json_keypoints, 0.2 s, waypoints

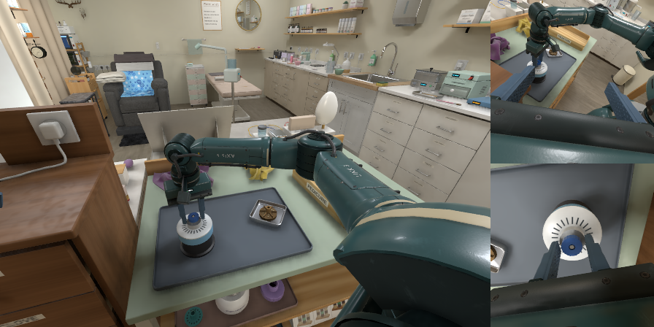R 524 -244 918, -1 0 -100, 32 95 0, 39. L 424 52 1173, -10 -93 -35, -99 7 10, 110. Base. Camera 97 -60 1355, 64 -57 -51, -66 -75 0
{"right": {"points": [525.5, -243.6, 1038.4, 514.8, -271.4, 918.5, 533.4, -215.6, 918.3]}, "left": {"points": [435.7, 163.8, 1214.1, 359.4, 56.1, 1179.3, 488.4, 47.5, 1165.9]}, "base": [0.0, 0.0, 0.000]}

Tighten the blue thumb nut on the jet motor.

{"right": {"points": [525.0, -243.6, 1038.3, 526.3, -272.7, 918.3, 521.3, -214.1, 918.4]}, "left": {"points": [435.6, 163.4, 1213.9, 359.3, 55.8, 1179.1, 488.3, 47.1, 1165.7]}, "base": [0.1, 0.2, 0.000]}
